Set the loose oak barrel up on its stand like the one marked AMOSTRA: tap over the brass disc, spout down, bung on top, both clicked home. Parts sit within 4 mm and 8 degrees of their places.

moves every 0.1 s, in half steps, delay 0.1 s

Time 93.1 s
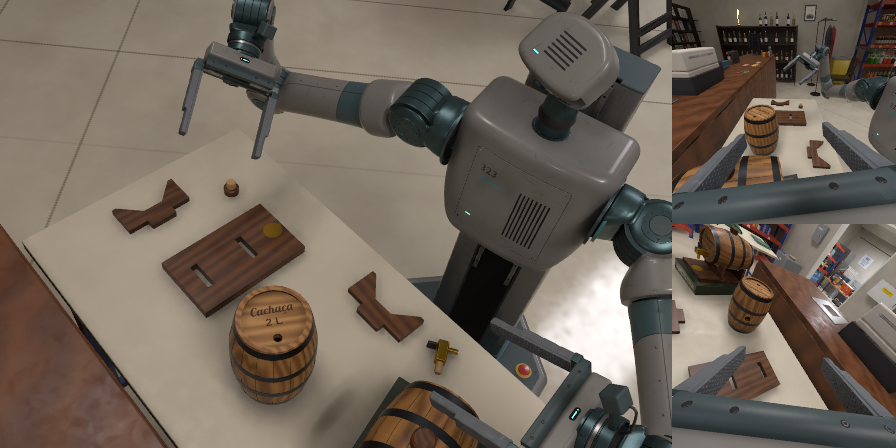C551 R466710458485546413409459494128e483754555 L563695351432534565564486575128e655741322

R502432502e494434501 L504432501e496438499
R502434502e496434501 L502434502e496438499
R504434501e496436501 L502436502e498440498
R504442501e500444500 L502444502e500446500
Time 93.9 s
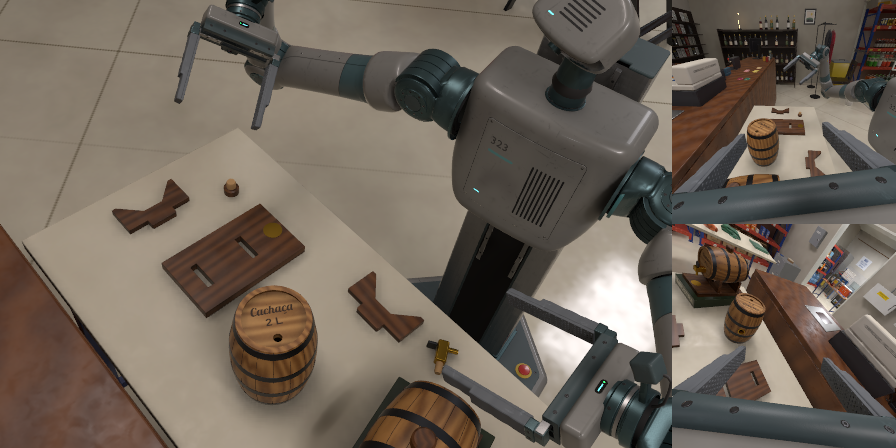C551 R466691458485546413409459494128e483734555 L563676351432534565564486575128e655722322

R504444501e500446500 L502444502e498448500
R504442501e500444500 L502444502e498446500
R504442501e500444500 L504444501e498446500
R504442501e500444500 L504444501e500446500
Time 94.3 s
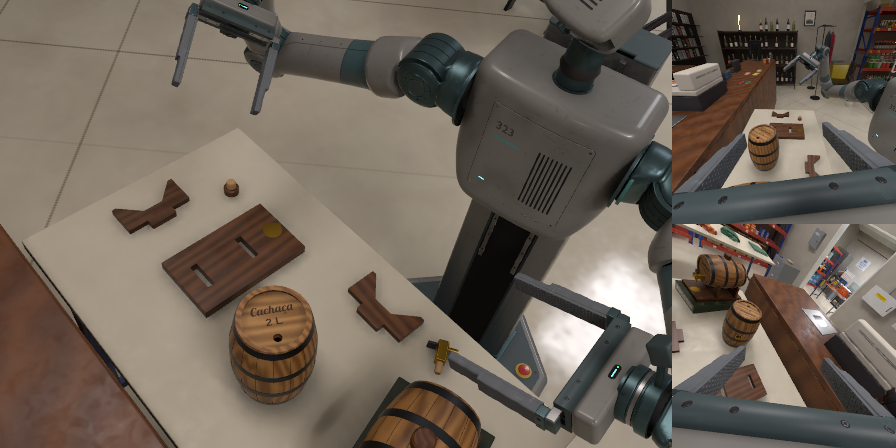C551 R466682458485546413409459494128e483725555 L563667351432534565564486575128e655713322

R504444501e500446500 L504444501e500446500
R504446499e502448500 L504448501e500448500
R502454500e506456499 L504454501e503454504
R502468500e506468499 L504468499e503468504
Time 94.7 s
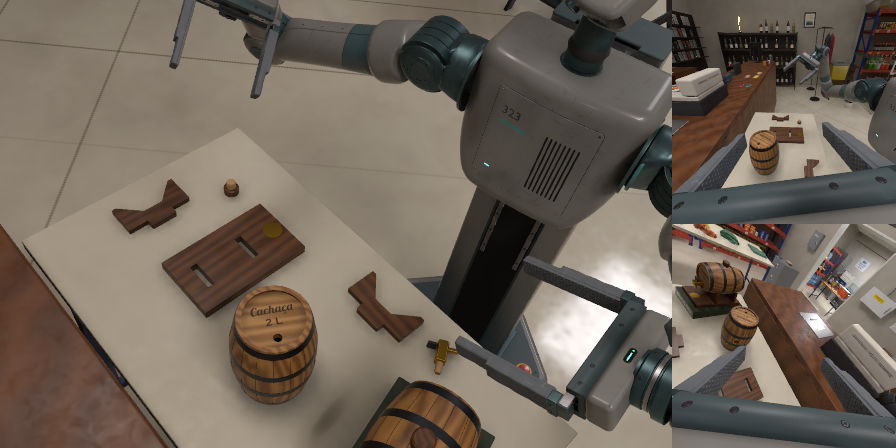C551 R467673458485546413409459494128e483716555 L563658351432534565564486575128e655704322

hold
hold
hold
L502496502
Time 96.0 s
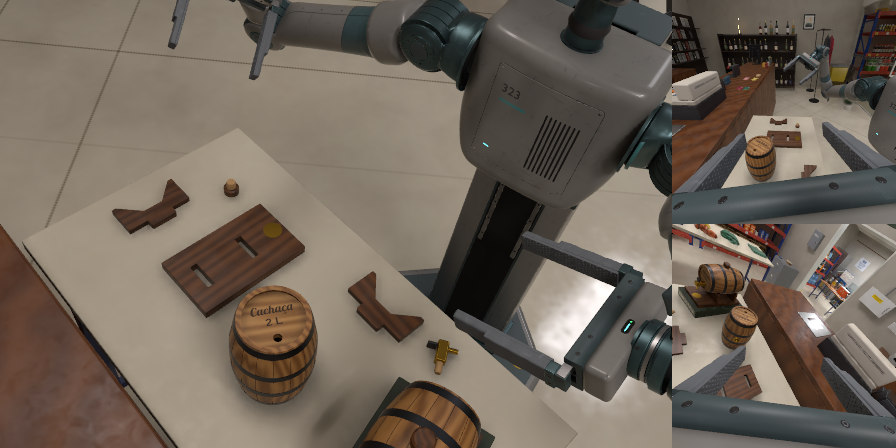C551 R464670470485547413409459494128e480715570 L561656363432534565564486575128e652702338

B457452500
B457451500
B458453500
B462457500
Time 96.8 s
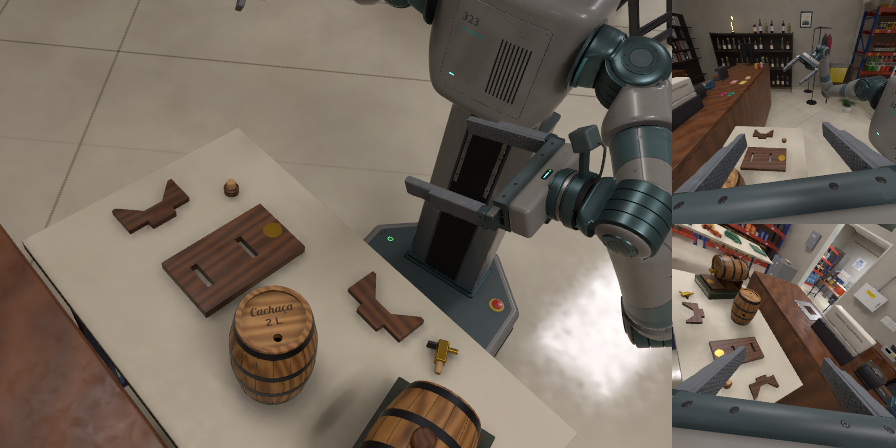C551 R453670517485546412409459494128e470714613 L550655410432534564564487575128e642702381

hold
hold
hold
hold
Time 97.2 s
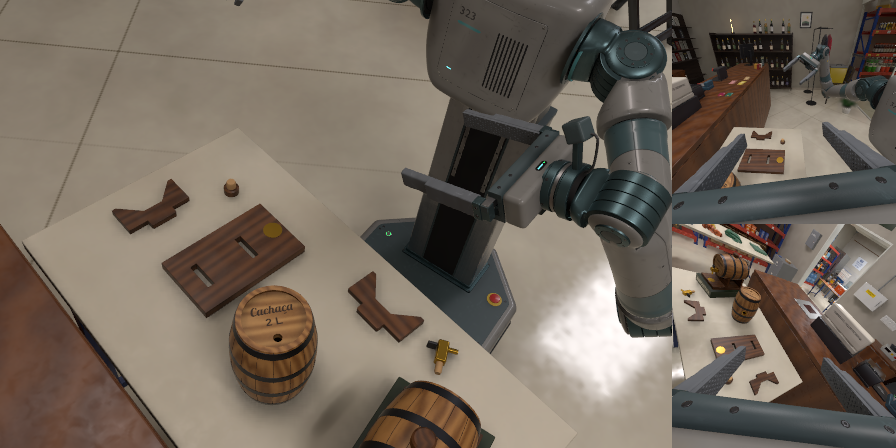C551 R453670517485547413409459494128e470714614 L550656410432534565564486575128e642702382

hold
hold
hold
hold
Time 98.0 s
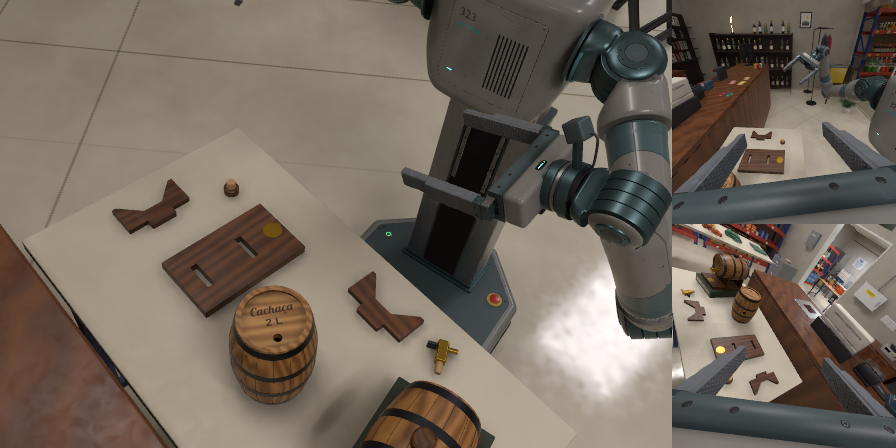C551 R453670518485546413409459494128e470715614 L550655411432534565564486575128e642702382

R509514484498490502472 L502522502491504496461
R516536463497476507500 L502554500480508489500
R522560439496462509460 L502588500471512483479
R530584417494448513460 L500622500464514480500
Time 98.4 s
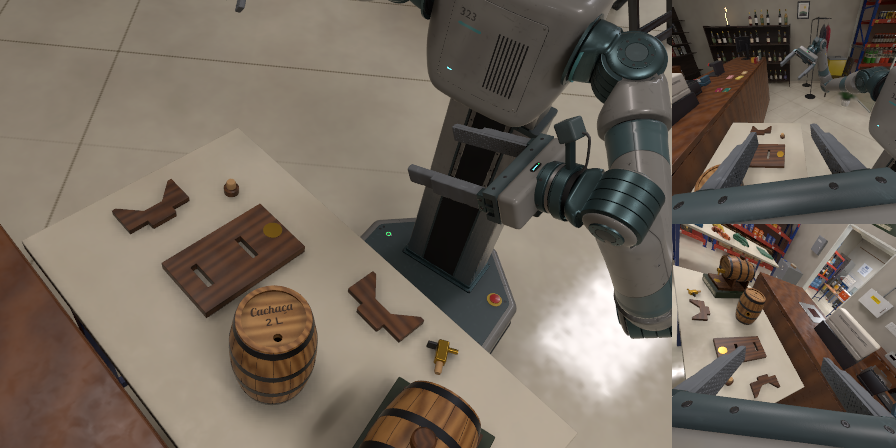C551 R455675513494545411411456484128e471718613 L549663411436543564567490574069e642701382

R536600404493438516460 L500644500466512480500
R539608398491432518460 L498656502473510485500
R540610395491430518460 L500660502480506489500
R540612395491430518463 L500662502486506492500
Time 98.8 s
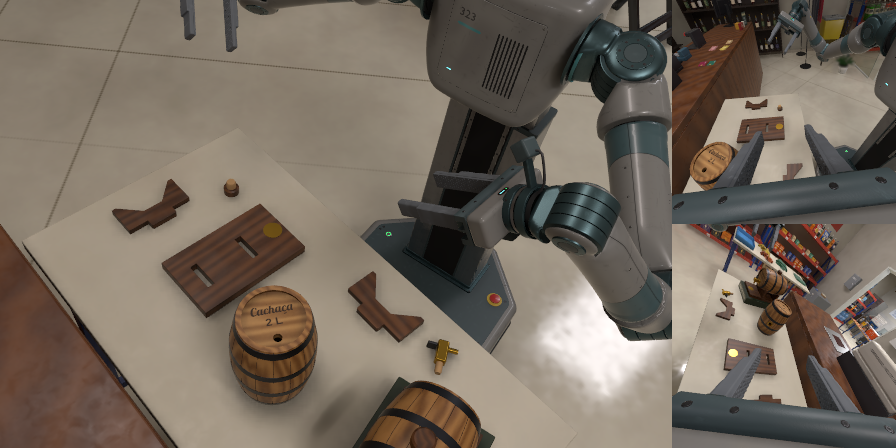C551 R460692497523542412427448456048e472726606 L548687411444559559570496571069e644708384

R540614397491430518500 L498660502489504494503
R539616400491430518500 L498660502491504496500e525584538
R535614402491430518500e463528375 L496660503491504496495
R533606411493436518500e468530366 L496662503491504496500
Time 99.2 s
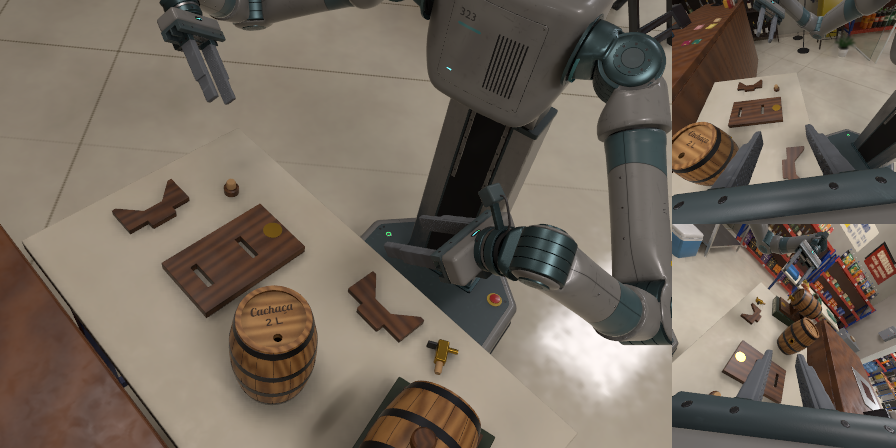C551 R466712480552542425455439435040e466730591 L548714411448564557572498569067e649722390

R528592420493444518500 L496660503491502496500
R524568443496460513500 L498660502491502496500
R518542464497474509500 L499658504491502496500
R509518484 L501646504491502496500
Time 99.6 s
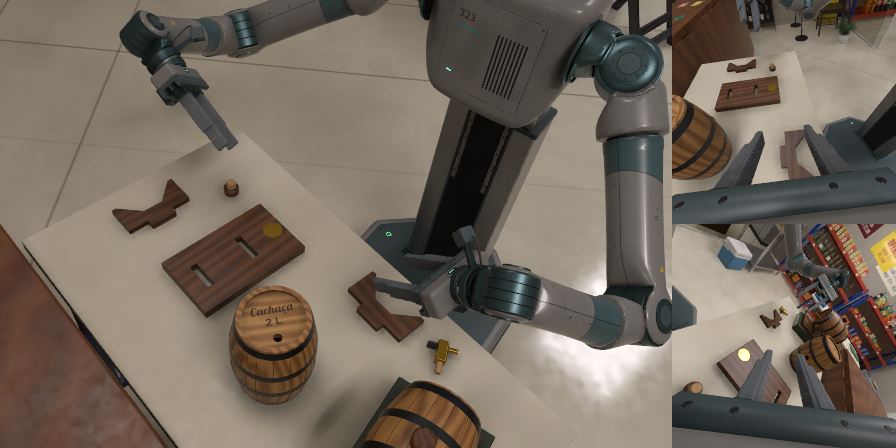C551 R469725469567544440478435427040e463734574 L546741411450568554573499568067e653733397

R505506495 L499628504493502495500
R502500500500498502500 L500592502493502497500
L500558500
L502530500
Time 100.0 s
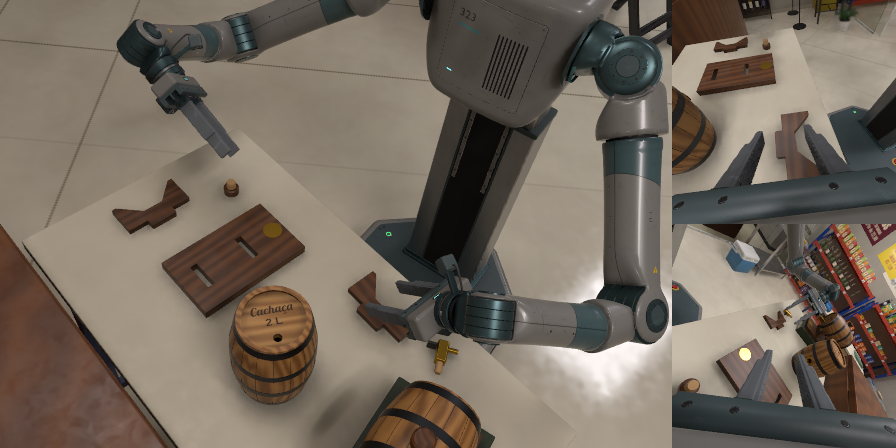C551 R470726468568545442481434427040e463734572 L546759412452570553574500567067e655739401

hold
hold
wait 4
R504496501 L502494502
hold
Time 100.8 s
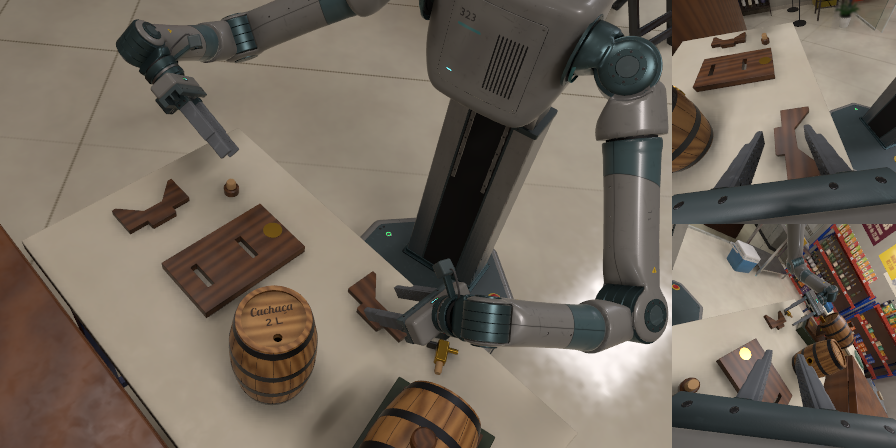C551 R470726468568545442481435427040e463734572 L546760412452571552574500567067e655739402

hold
hold
hold
L502502502
L500510502
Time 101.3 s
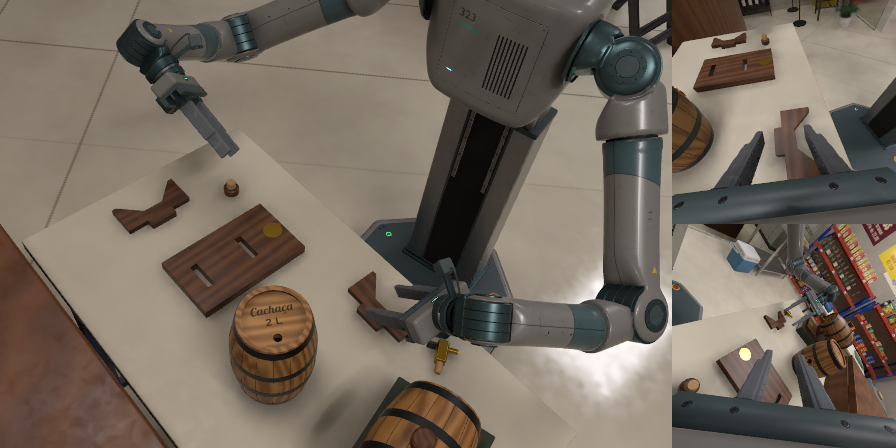C551 R470726468568545442481435427040e463734572 L546760412452571552574500567067e655739402

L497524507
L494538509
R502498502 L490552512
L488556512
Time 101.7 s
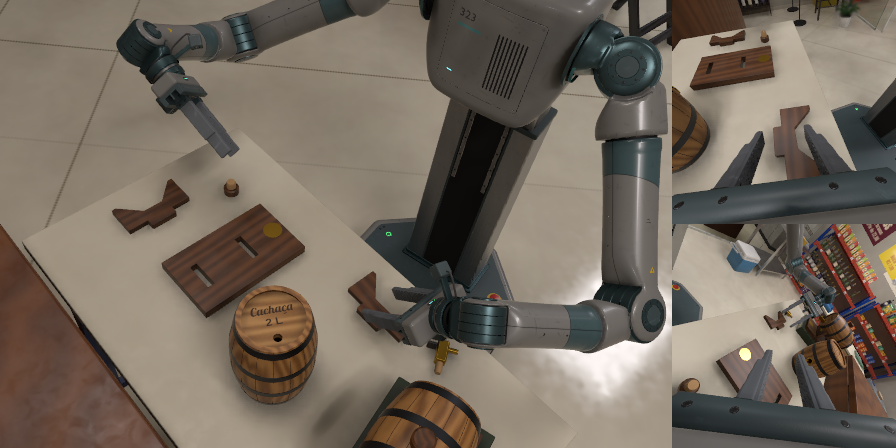C551 R470726468568545442481435427040e463734572 L545765413452571552574500567067e655742403

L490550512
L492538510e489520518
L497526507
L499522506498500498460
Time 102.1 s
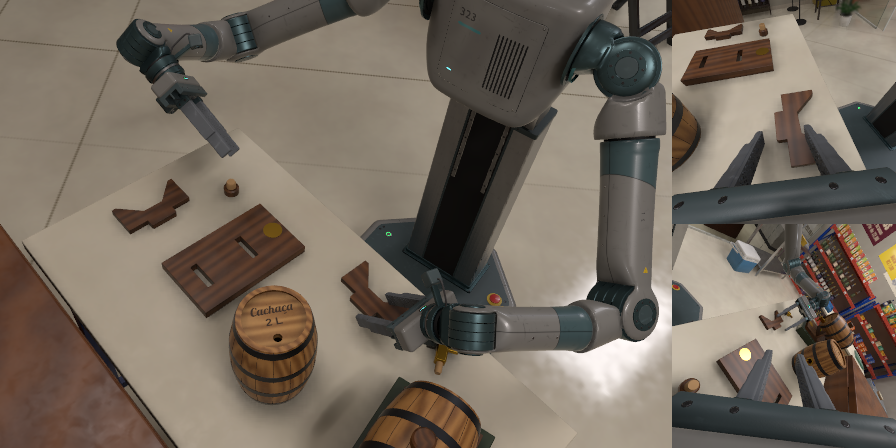C551 R470725468568545442481434427040e463734572 L543771414452570553574500567067e653744406

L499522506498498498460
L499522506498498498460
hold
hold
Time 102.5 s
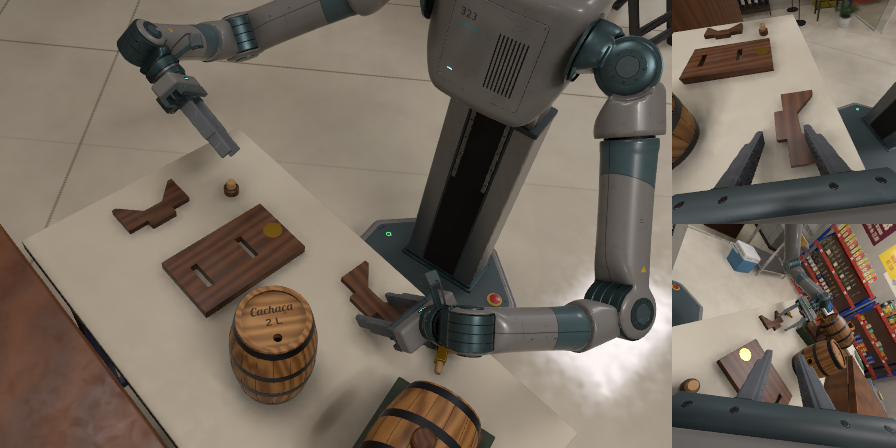C551 R470726468568545442481434427040e463734572 L543771414453570554574498567038e653744406

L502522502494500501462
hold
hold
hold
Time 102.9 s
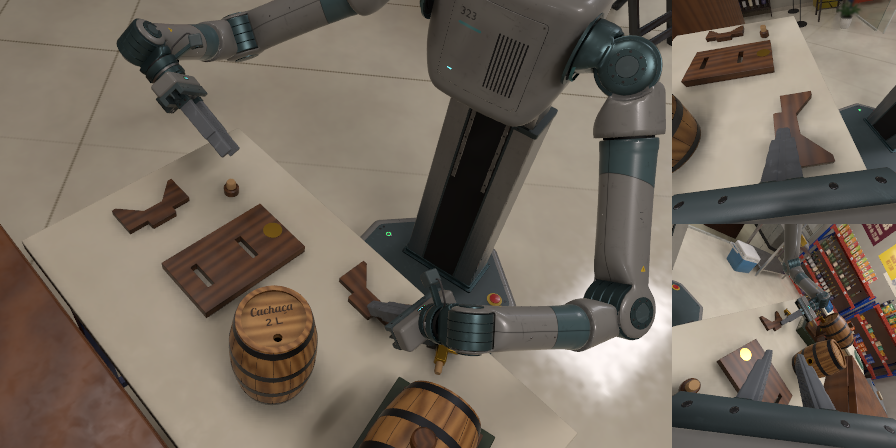C551 R470726468568545442481434427040e463734572 L542771414451569553574500567000e653745406

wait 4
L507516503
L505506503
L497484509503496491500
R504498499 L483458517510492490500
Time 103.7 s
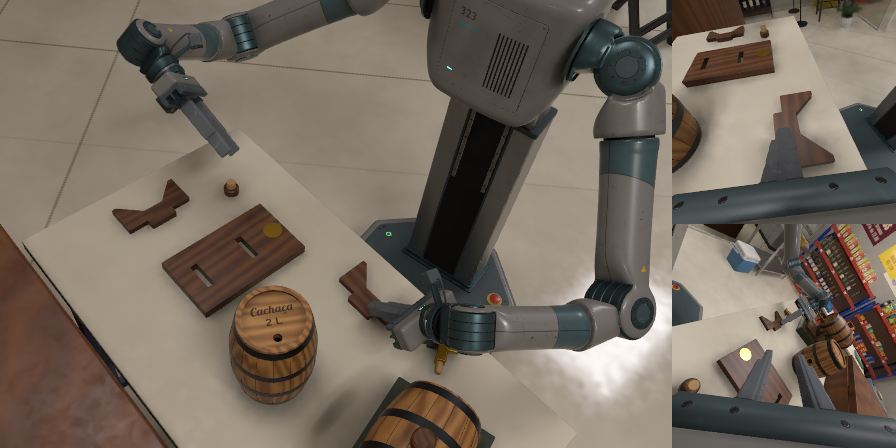C551 R470726468568545442481435427040e463734572 L543771415451570553574500568000e653745406

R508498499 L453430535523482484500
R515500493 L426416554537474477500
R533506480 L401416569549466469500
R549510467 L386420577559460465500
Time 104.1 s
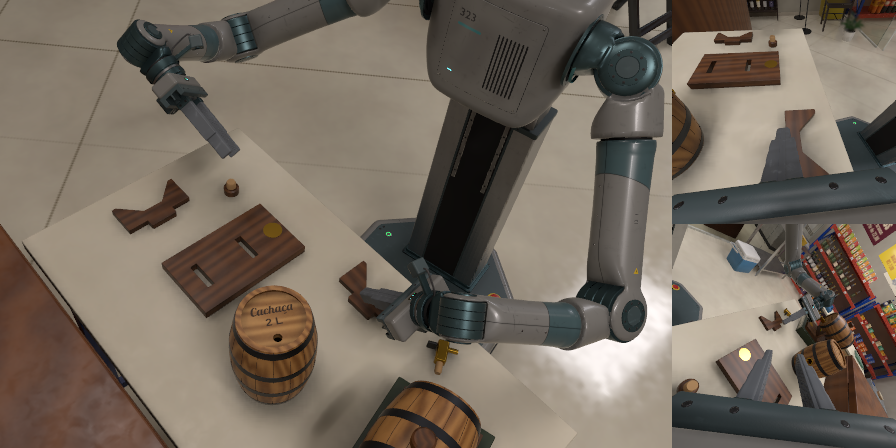C551 R471726467568545442481434427040e463735571 L534761420453567557565483574000e641743404

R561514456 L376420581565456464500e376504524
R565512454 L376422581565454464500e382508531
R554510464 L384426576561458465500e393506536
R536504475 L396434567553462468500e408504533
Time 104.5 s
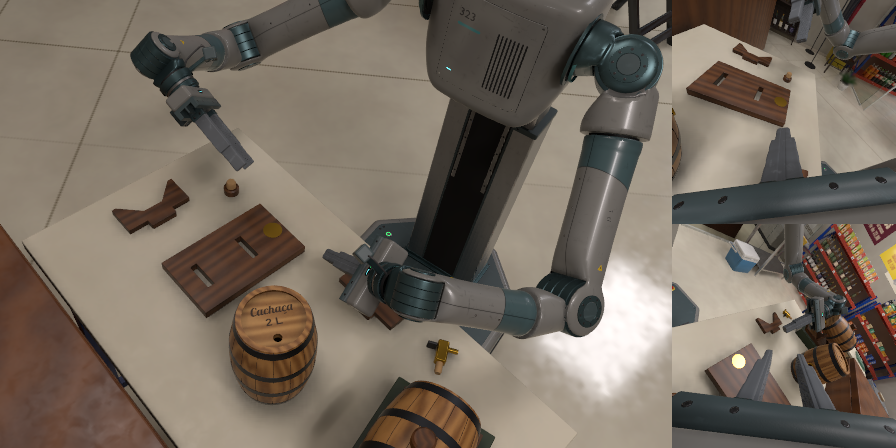C551 R480728460568545442481435427040e465739567 L514748433450555568539445573000e622743408

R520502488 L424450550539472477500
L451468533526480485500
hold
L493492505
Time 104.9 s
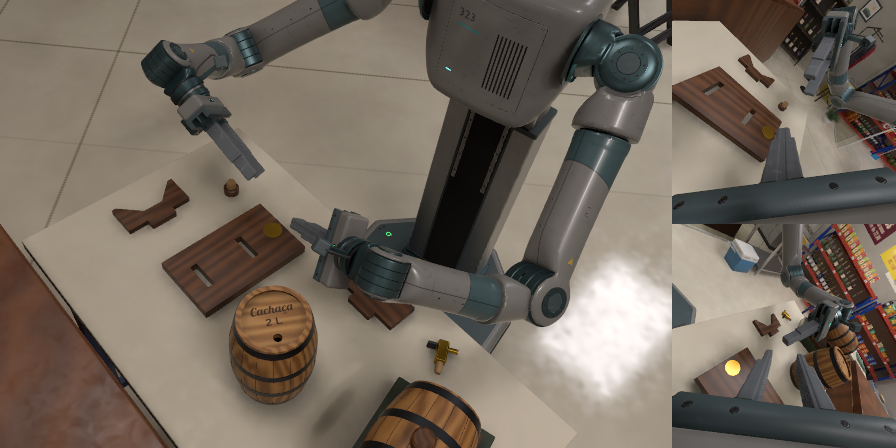C551 R483729458568545442481435427040e466740566 L501740442447546571520425564000e613743412

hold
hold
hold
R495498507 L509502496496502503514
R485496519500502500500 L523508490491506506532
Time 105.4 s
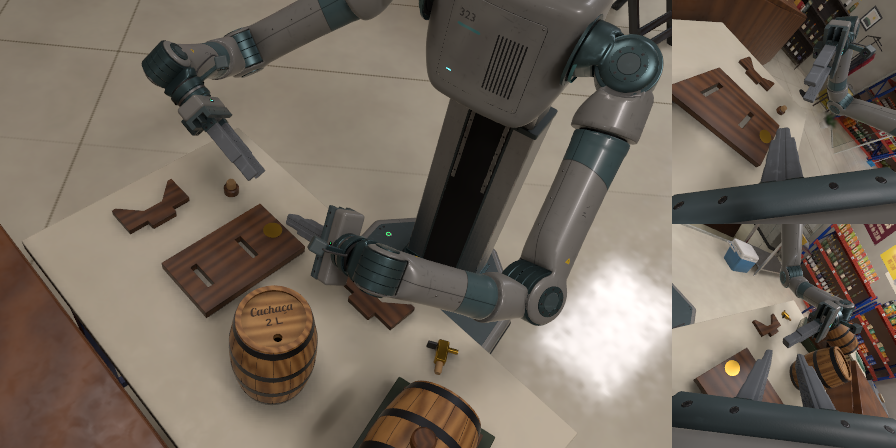C551 R483729458568545442481435427040e466740566 L500740442446546571519425563000e613744412

R461496542498502502500 L548522475478516514500
R441496566498504502500 L575534462463524523528
R423496583 L602548445448534530500
R422494585501504504500 L622556433439540535508
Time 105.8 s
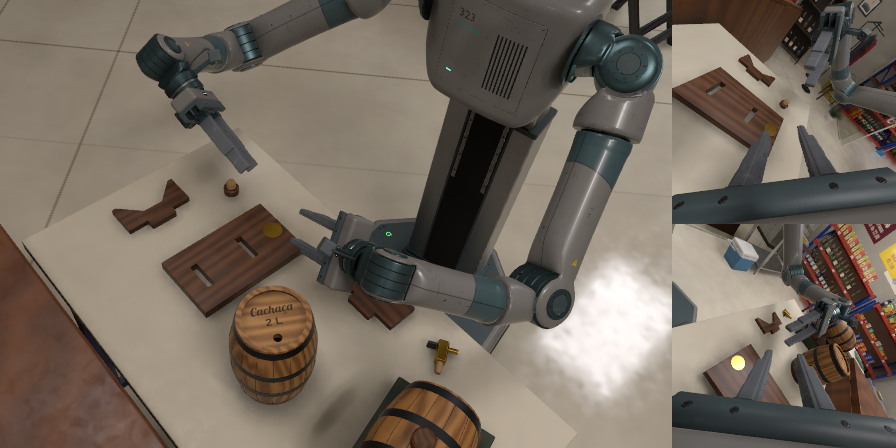C551 R476729465567545441480434428040e465737574 L508744437448551569531436570060e622743409

R437494568 L631562428434544538500e611496472
R459496546 L633562425434546538500e616496479
R482496524 L622558431437544536500
L607550438444538530500
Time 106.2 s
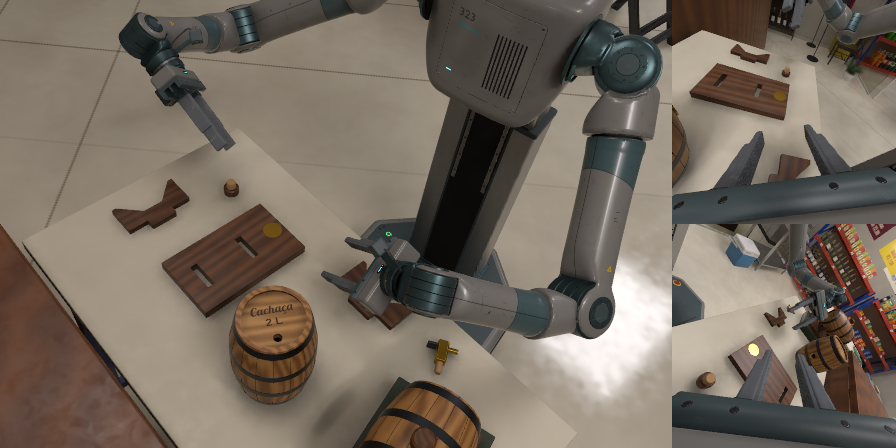C551 R466728475566546440480434428040e464733581 L529754426451564559559474577068e641743405

L579536455459528522500
L552522470474518513500
L526510485487510506500
L511504496
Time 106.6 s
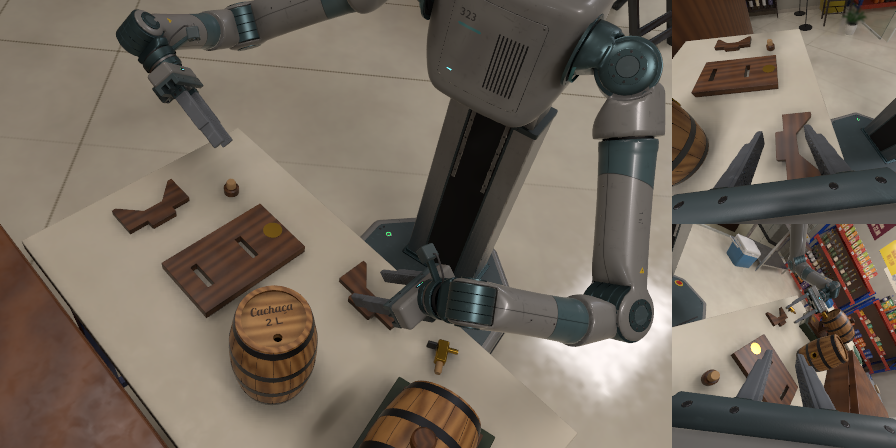C551 R465728476566546440480434428040e464733581 L541760418451570551572499570068e652742404

hold
hold
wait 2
L502502502
L500508502
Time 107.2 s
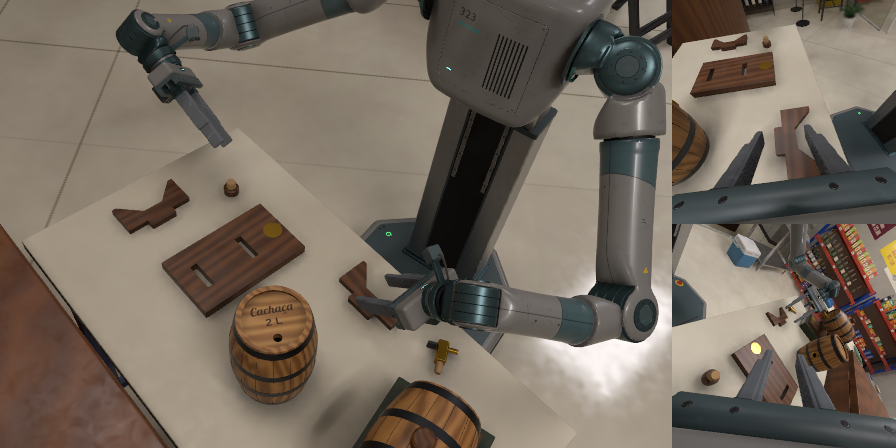C551 R465728476566546440480434428040e464733581 L542761418451571551572500569068e652742404

L497524507
L494538509
L490550512
L488552512500498500500
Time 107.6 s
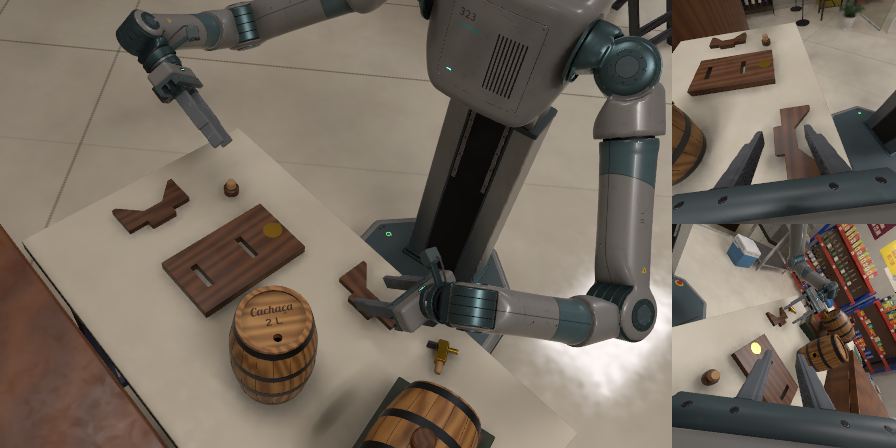C551 R465728476566546440480434428040e464733581 L541765419451571551573500569068e652744405

L490548512
L492538512
L497524507
L499512504500500500460
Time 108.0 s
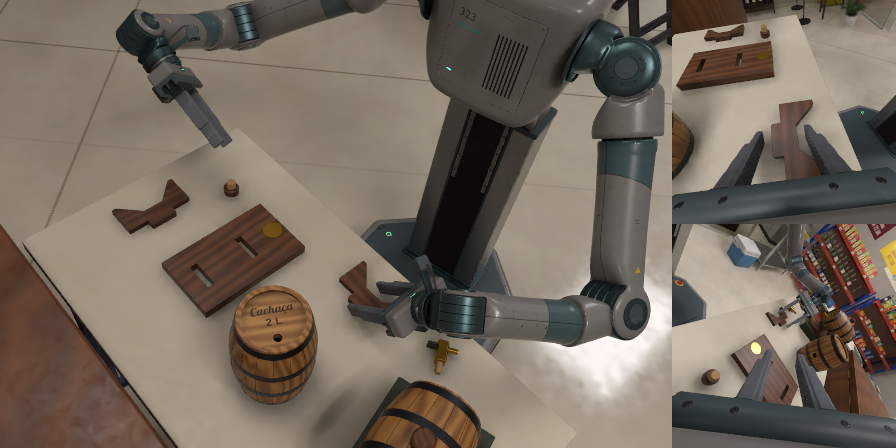C551 R465728476566546440480434428040e464733581 L539773421451571551572500569068e651747408

L502504502500500500460
L502502502500500500460
L502500502500500500490
L502500502500500500490
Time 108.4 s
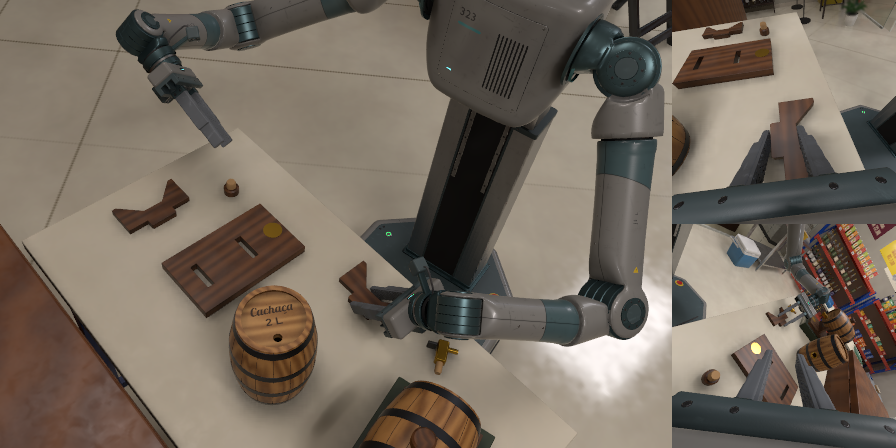C551 R465728476566546440480434428040e464733581 L539774421451571551572500569044e651747408

L502500502500500500490
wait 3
L502494500
L500484502
L493462507506496497500
L480440516511492494500e464492490
R508498497 L453424535526484487500
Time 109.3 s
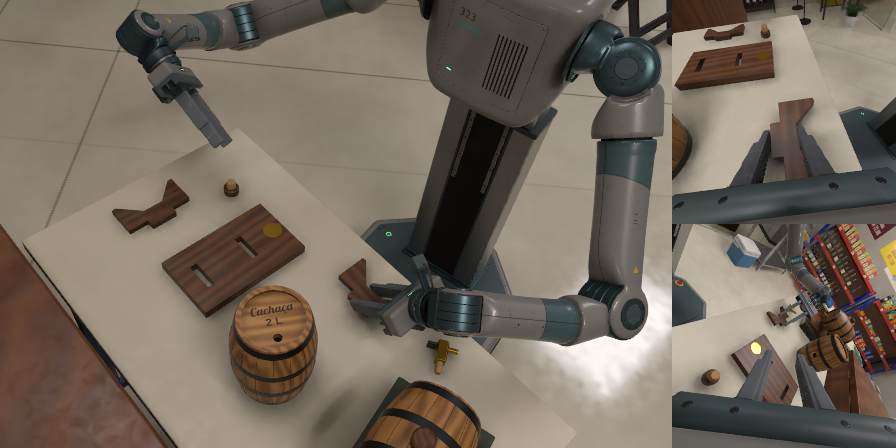C551 R465728476566546440480434428040e464733581 L537769422451570552571497571044e649746407

R515502491 L424420554539476479500
R531506478 L397422571552468472500
R547510465 L383426582559464467500
R561512455 L375428585563462466500
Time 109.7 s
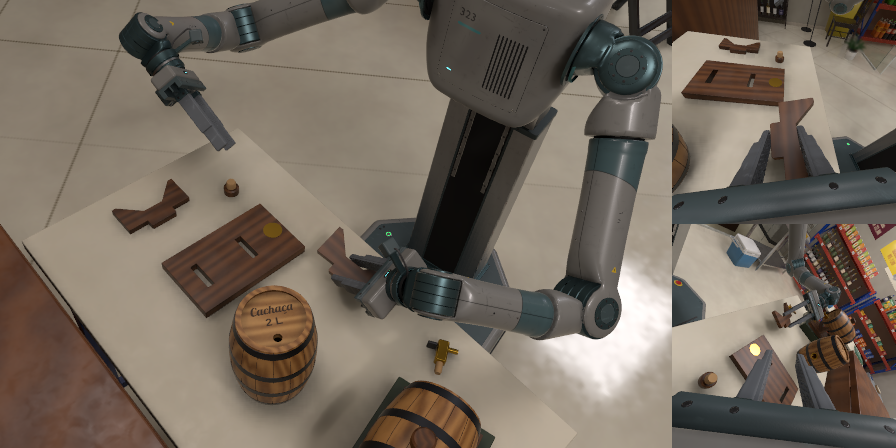C551 R468729474565546440480434428040e464733580 L525758430452564560559474576044e638745407

R565512452e516532465 L375428587565460466500e377506540
R552510462 L382432580559462467500e388506546
R536506475 L395438572554466470500
L422454553539474479500
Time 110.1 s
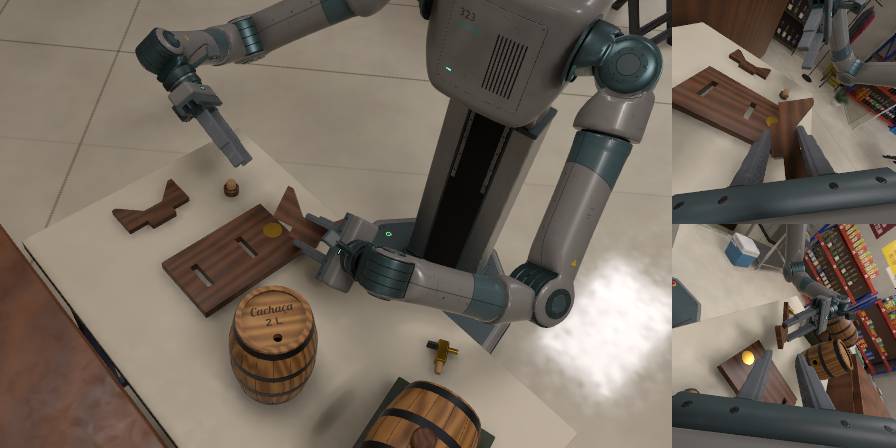C551 R477731467566546440480434427040e466738576 L505747444450551570534437570044e618746413

L449468534526482487500
R506498499 L477484516
L493492505
L500496502502498500500
